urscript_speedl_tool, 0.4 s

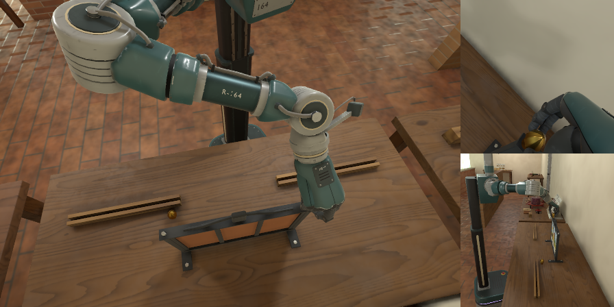R 167 497 163, 0 100 0, 40 0 -92, 21, tips 15 28 124, 23 64 125, 6 64 125, -10 42 56, -22 42 51. Base. Camera 775, -3 87 50, 100 3 0

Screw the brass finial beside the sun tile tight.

speedl(in_tool([-0.002, 0.004, -0.002, 0.00, 0.01, 1.94]), a=5)
rq_move(239)
set_thumb([0.000, 0.000, 0.000])
set_index([0.000, 0.000, 0.000])
set_middle([0.000, 0.000, 0.000])
set_ring([0.000, 0.000, 0.000])
set_little([0.000, 0.000, 0.000])
set_base([0.000, 0.000, 0.000])
